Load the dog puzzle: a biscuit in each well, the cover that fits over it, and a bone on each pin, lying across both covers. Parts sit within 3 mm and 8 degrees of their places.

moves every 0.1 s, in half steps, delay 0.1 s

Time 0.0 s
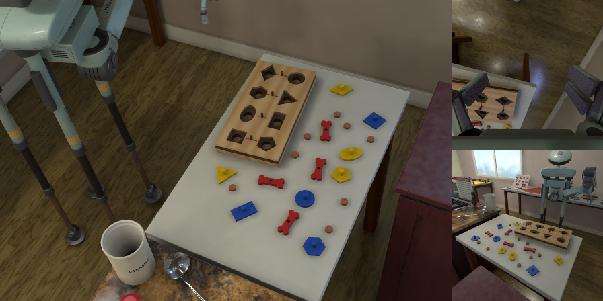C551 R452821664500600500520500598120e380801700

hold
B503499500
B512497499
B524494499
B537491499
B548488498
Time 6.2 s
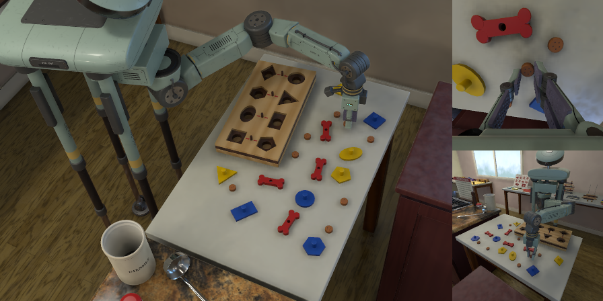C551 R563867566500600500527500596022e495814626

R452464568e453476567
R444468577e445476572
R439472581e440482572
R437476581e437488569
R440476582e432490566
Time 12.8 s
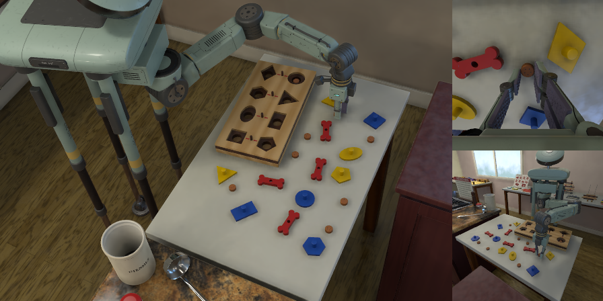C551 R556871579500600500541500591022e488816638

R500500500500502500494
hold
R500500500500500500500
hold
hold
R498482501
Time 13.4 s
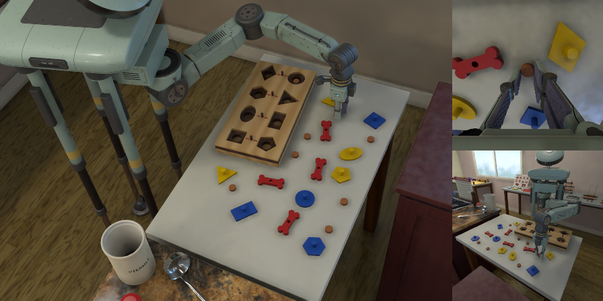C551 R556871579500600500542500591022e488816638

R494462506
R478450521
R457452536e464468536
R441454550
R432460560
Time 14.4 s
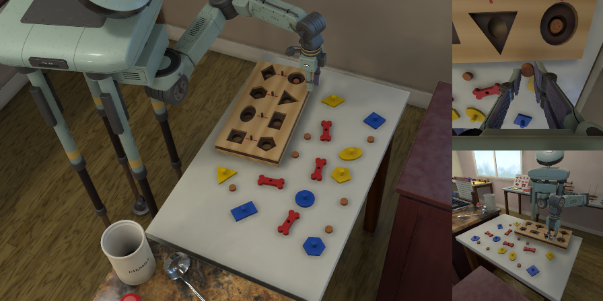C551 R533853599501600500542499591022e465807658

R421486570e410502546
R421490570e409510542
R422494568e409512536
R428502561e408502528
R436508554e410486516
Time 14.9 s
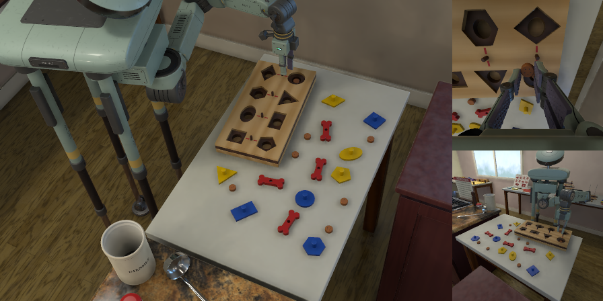C551 R512850617501600500542499591022e441809670

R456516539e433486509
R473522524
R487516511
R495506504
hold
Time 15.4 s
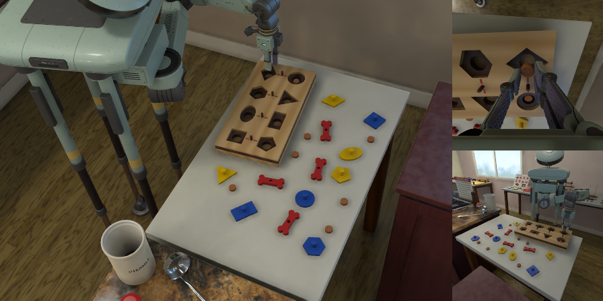C551 R501854626500600500542500591022e426808673

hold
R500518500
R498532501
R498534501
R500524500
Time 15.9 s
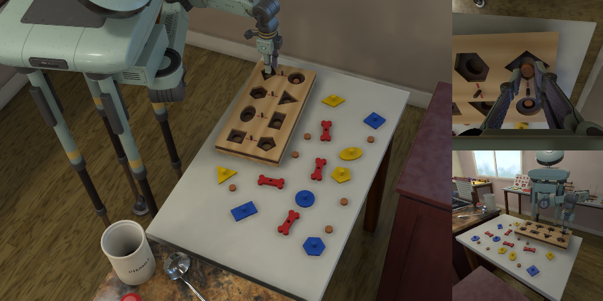C551 R501858626500600500542500591022e426810674

R500514500
R500506500500500500513
hold
hold
hold
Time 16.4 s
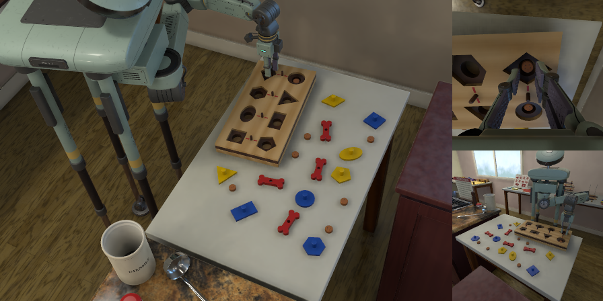C551 R501861626500600500542500591030e426812674

hold
hold
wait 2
R501496502503512490500
R502492506506524481500e470508504
R503492508507528477500e461512505
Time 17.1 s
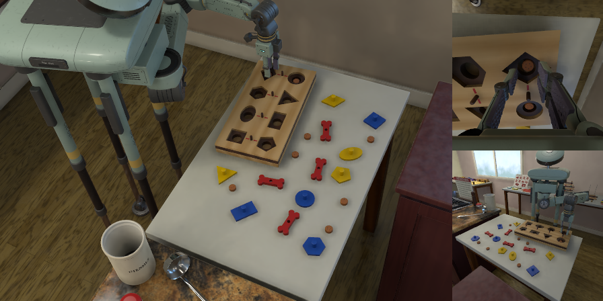C551 R501860627505600501547497588035e425813675

R503494508507528477500
R503494508507530477500
R503496508507528477500
R503498508507528477500
R501500508507528478500
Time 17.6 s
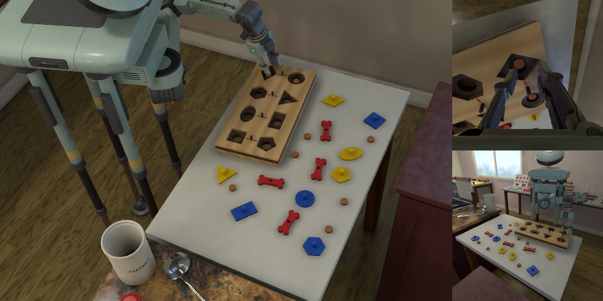C551 R502859629529596503567477571035e412821676

R500500506505528479500
R498504507505528477500
R499506509507528477500
R498506507507526478500e458568494
R499510504504518486500
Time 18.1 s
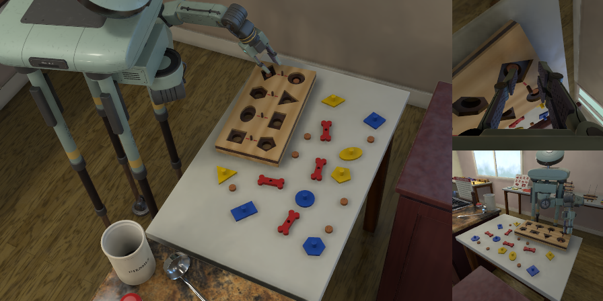C551 R502859631546589500575461553035e402832676

R501514502
R500512500
hold
R501502496
R500502494
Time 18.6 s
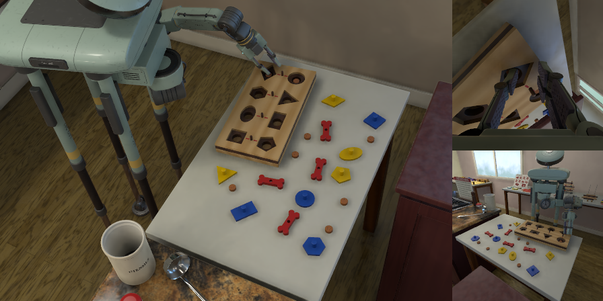C551 R502861631550587498576457548035e398839675

R500500494
R501494497
R500468500
R500444500
R500454500
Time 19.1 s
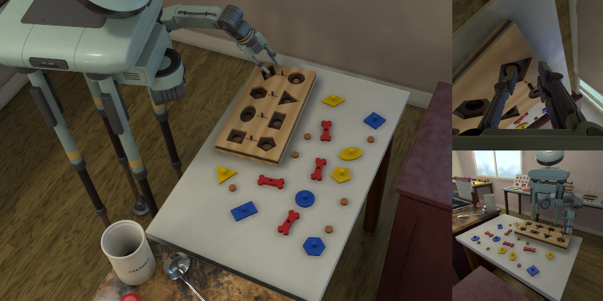C551 R502857630550587498576458548035e399838676

hold
hold
hold
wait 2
R503484497499500504500e513472502
R511470488499498509500
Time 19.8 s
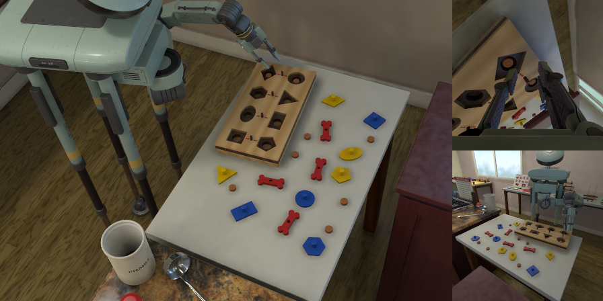C551 R502853630550587498576458548035e401834676

R529474469498494511500
R550488449496490512508
R565496433494486513500e618440493
R573500424494484513500e625436482
R574504421493484511500e624446472
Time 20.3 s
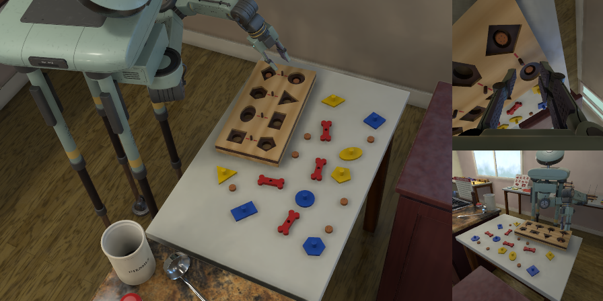C551 R511848620541591498577467555042e420820676

R574508421493484511500e621458464
R573510424495484510500e616468457
R575510423495484510500e614474450
R575512423495484510500e609476441
R575514423495482510500e601484437
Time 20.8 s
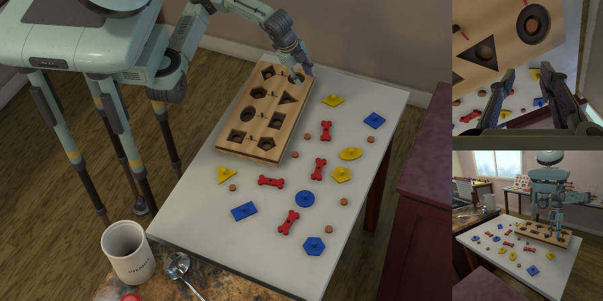C551 R531850600530595499571478567043e452809666

R577514422495482510500e600490429
R575514423495482510500e593496425
R574514426495484510500e588502418
R575516423497484510500e582508414
R574518426497482510500e576508408
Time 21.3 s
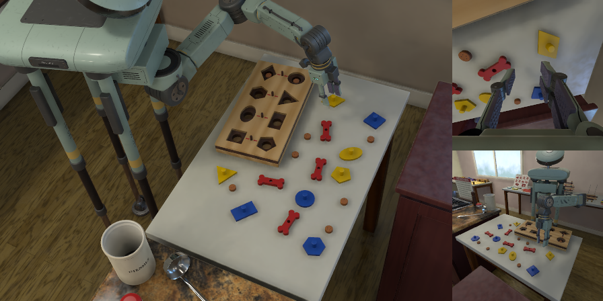C551 R551854579520598499561489578043e479806646

R573520424498482511500e571512401
R575520423498482511500e566516392
R574522426499484509500e562520385
R568522434499486509500e550522387
R558524442500486511500e540522389
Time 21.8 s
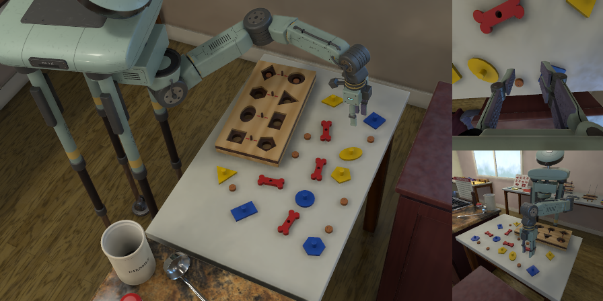C551 R570858559509600500549496587043e497810619

R544524457500490511500
R530522470501494508500
R515514488
R506506498
R503502501500500500500
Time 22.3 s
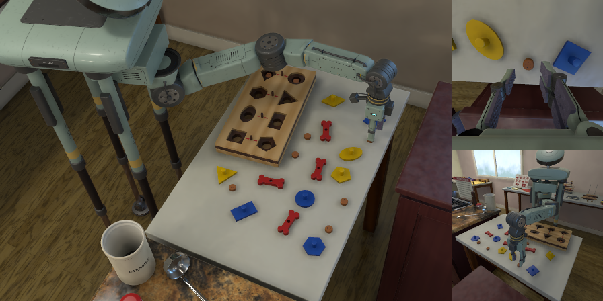C551 R580863548500600500542500591043e504814596

hold
R500502500
hold
hold
hold
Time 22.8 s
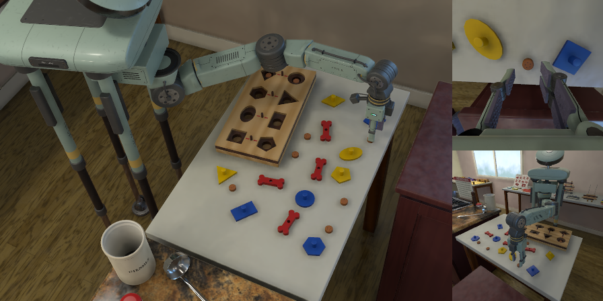C551 R580863549500600500542500591043e504815595

R499498503
hold
hold
hold
R502522499
R502540499
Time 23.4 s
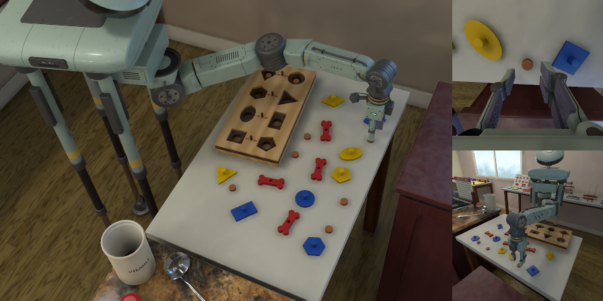C551 R580863549500600500542500591043e504815596

R500540500
R500524500500500500475
R501512502
R500506500
R500504500
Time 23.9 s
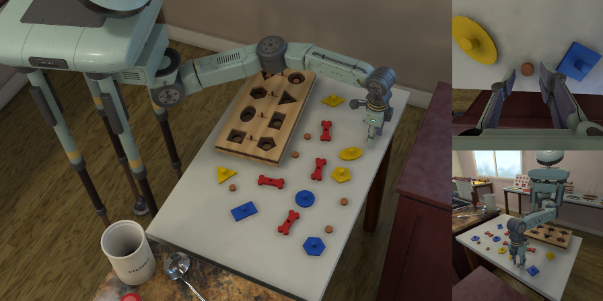C551 R580870549500600500542500591038e504818597

hold
hold
hold
R500500500500500500494
hold
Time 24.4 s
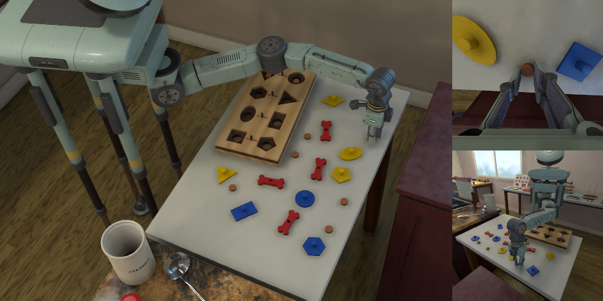C551 R580871549500600500542500591022e504819597

hold
R494482502
R488464508
R467456522e487470547
R445462536e478468577
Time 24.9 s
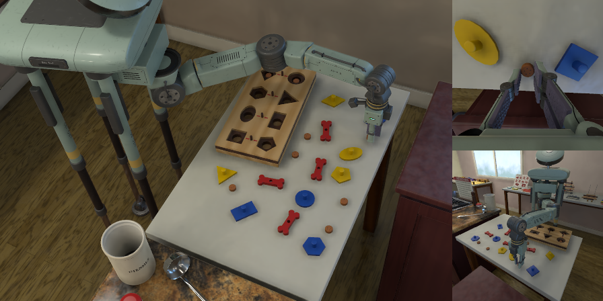C551 R579867550500600500542500591022e504817599

R426468549e467470600
R418470556e460474603
R413474560e455478601
R410476559e450482594
R408478559e444484589
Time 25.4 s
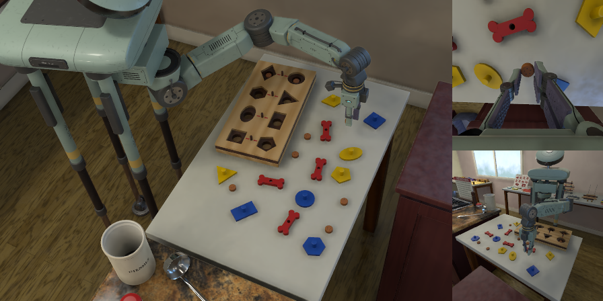C551 R561859562501600500542499591022e495809623

R410480559e442486582
R411482561e437488579
R411484561e433490574
R409488561e430494571
R410490559e428496566
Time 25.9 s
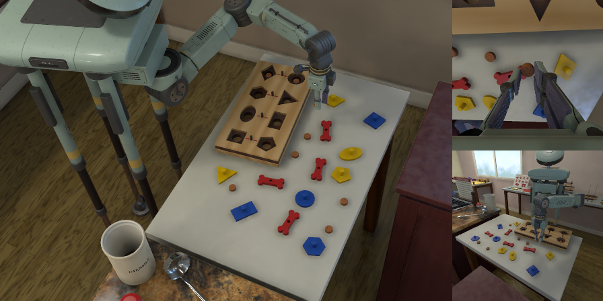C551 R537854578501600500542499591022e478806646

R419492554e432500555
R429498546e438504547
R445504536e449506537
R461508526
R481506513
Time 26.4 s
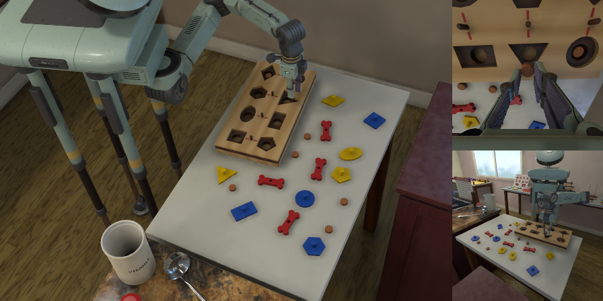C551 R516853591501600500542500591022e460806661

hold
hold
hold
R500518500
R500534500
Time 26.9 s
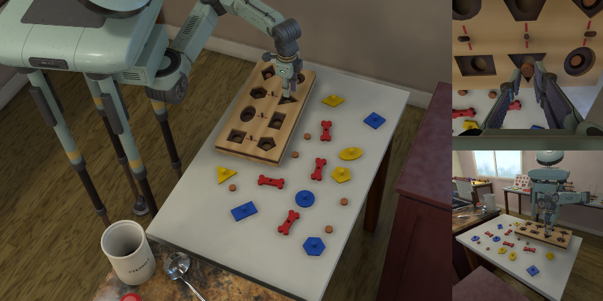C551 R515853592500600500542500591022e459807662

R500534500
R500526500
R500514500
R500506500500500500513
hold
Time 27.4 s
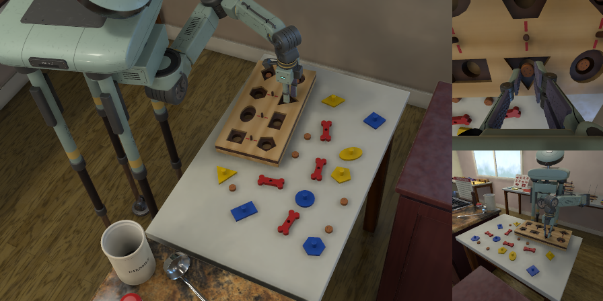C551 R515860592500600500542500591022e460810663

hold
hold
hold
hold
R501484497
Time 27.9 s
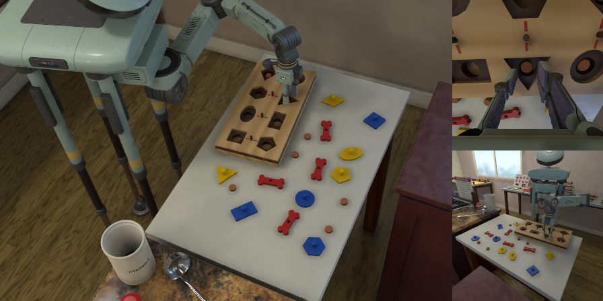C551 R515861592500600500542500591035e460810663

R504468492e505478490
R512466468e524474477
R523480443500500500508e546478463
R531496426e561484451
R534506416e567490443
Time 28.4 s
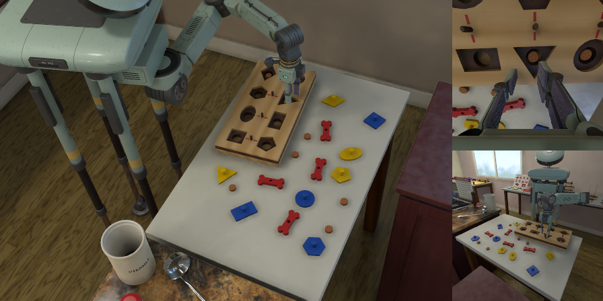C551 R518855586500600500542500591036e465806658

R537512411e569496438
R535520412e565500437
R532524421
R528526433
R520526455
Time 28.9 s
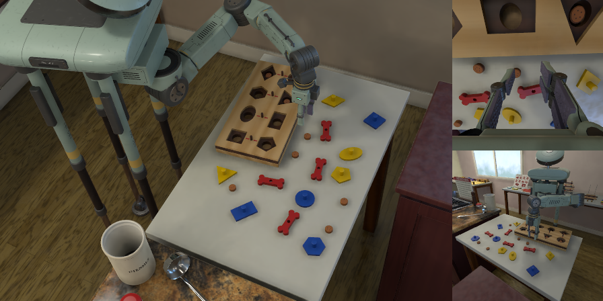C551 R526859564499600501542500591043e482805642

R511524471
R506514487
hold
R500500500
hold
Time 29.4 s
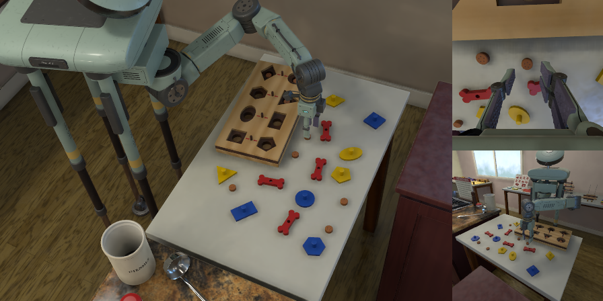C551 R530863557500600500542500591043e487807636

R500504500
R500520500
R498536501e501512504
R500536500e501512504
R500524500500500500475e501508502
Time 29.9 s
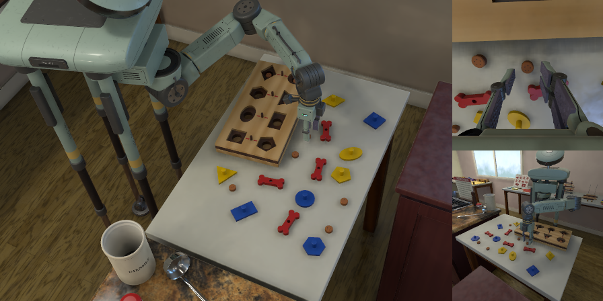C551 R529868557500600500542500591043e487809636

R500514500
R500508500
R500502500
hold
hold
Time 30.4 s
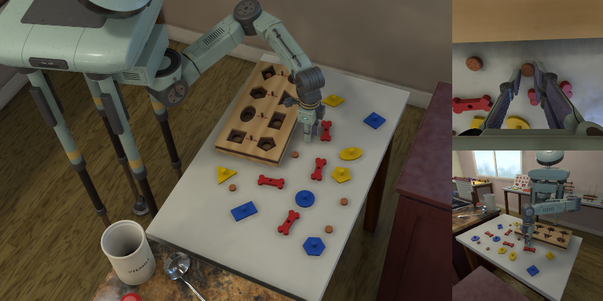C551 R529871557500600500542500591022e487810637

R500480500
R497460503500500500494
R488442515500504500500
R476436529500510500500e471470525
R459438546500516500500e456472543
